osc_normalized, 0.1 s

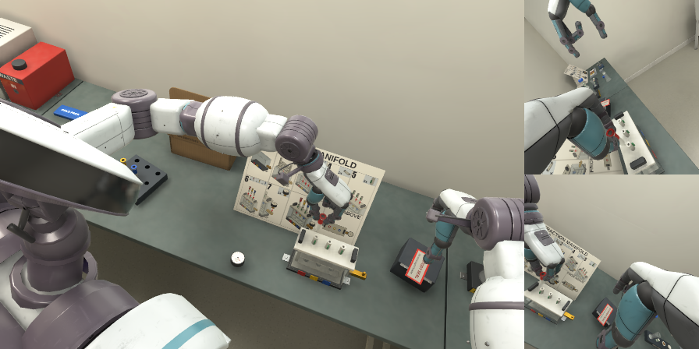R 636 -405 416, 0 0 -100, 95 31 0, 59, tips 22 3 153, 21 113 155, 9 54 93. L 628 -175 263, 0 -4 -100, -32 95 -4, 0, tips 21 -42 153, 24 -70 155, 8 -55 79. Camera 39 -313 1063, 56 33 -76, 61 -78 11

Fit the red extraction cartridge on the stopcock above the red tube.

[0.000, 0.000, 0.000, 0.000, 0.000, 0.000, 0.00, 0.000, 0.000, 0.000, 0.000, 0.000, 0.000, 0.000, 0.000, 0.000, 0.000, -0.007, -0.034, 0.000, 0.000, 0.000, 1.00, 0.000, 0.000, 0.000, 0.000, 0.000, 0.000, 0.000, 0.000, 0.000]
